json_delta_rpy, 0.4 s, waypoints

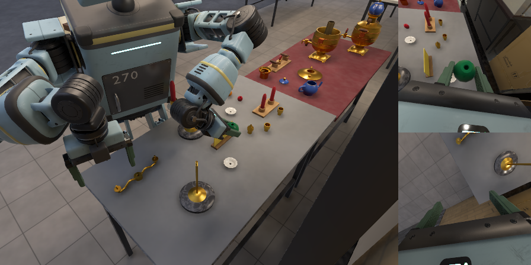R 499 -223 1097, -1 -1 -100, 0 100 -1, 110. L 451 188 1008, 5 80 -60, 100 -6 0, 46. Base. Camera 932 -219 1565, -64 37 -68, 50 87 0

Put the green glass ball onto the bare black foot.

{"right": {"position": {"x": -0.1, "y": -0.1, "z": 0.0}}, "left": {"position": {"x": 17.6, "y": -38.9, "z": 0.6}, "rotation": {"roll": 0.0, "pitch": 0.0, "yaw": -25.9}, "grip": 0.34}, "base": {"forward": -0.3, "left": 0.1, "turn_left": 0.0}}
